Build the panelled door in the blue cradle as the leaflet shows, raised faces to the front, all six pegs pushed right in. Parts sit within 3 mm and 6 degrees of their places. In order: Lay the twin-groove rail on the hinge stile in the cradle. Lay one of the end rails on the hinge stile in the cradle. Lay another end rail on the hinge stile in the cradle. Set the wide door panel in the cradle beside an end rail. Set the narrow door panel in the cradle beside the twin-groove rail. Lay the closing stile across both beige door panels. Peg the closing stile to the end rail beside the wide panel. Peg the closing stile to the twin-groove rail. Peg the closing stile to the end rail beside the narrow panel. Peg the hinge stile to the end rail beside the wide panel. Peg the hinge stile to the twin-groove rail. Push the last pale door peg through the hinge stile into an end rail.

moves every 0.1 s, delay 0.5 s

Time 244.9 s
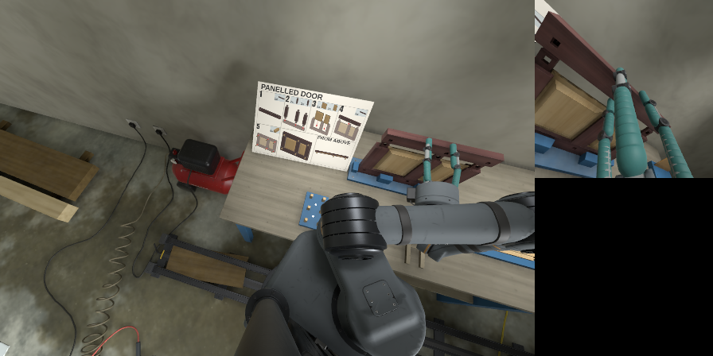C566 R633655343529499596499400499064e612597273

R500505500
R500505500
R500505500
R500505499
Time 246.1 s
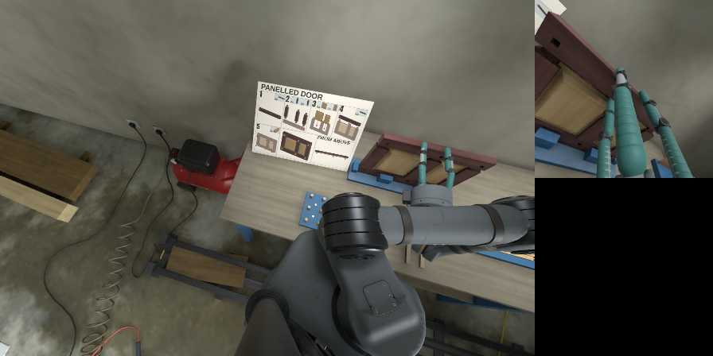C566 R633661343529500596500400501064e613603273

R500501500499500501510
R500501500498500501508
R500502499497500501500
R500503499496500501500
R500503499495500501500
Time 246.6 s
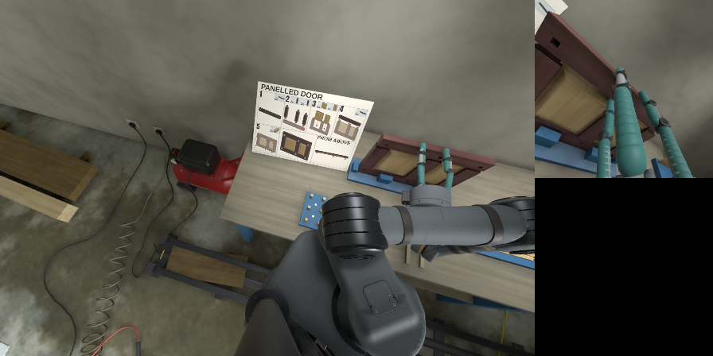C566 R633662343529500596500400501064e613603273

R500504500495500502500
R500504500496500502500
R500504500497500501500
R500503500
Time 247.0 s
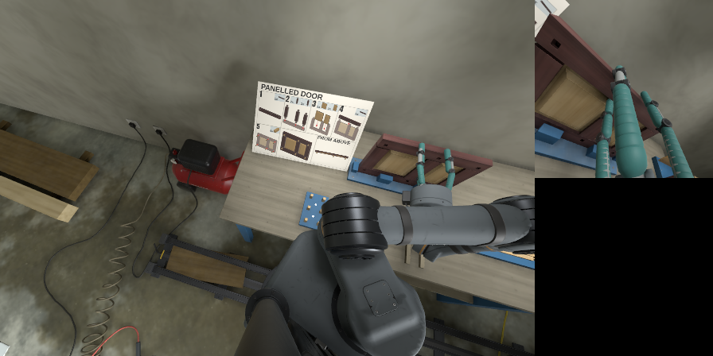C566 R633663343529505595501400505072e613601273

R500502499499500500500
R499500496
R498498493
R495497485500501502500
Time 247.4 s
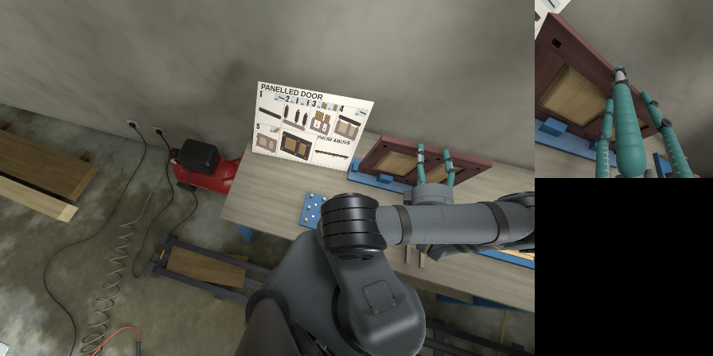C566 R633664343529511595503401511073e612598273

R493496478500501504460
R492500478498503509460
R493505483494505516460
R494509490490506523461
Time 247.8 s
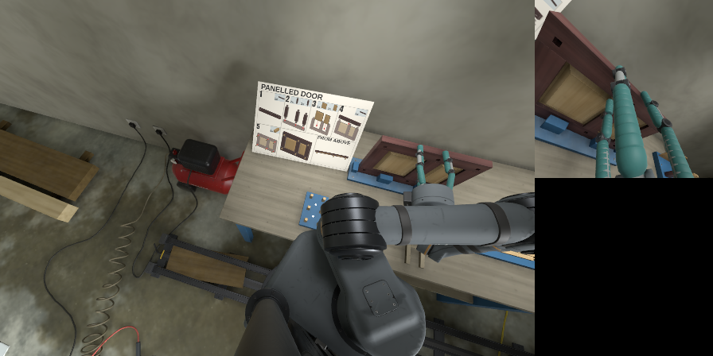C566 R632664341529512595503401512072e612597271

R495512496488508528500
R494513498488510529500
R493513498488511527500
R493513498488513526500e480466525
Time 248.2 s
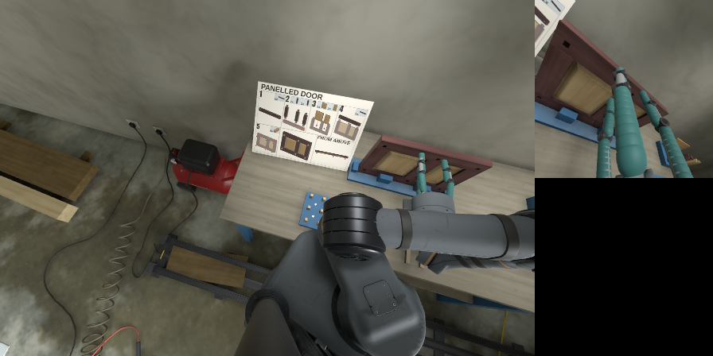C566 R629664333532520593518403515058e610591264

R492513498487516527500
R489513498487518526500e469471528
R489513498487520524500e468477528
R487512498488521522500e475481527
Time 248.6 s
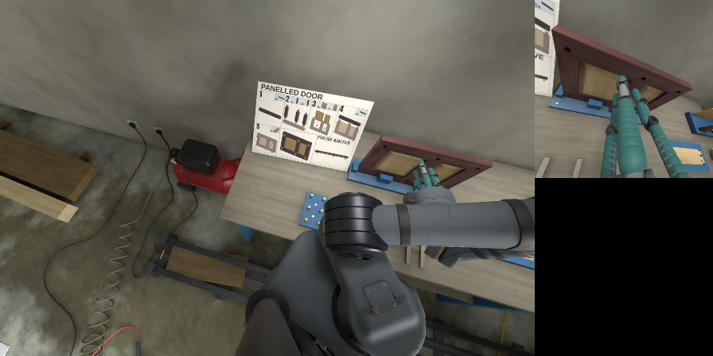C566 R626670331530548582558422524027e606576270

R487512498488522521500
R486512498488524519500
R484512498488526518500
R480512499488527517500
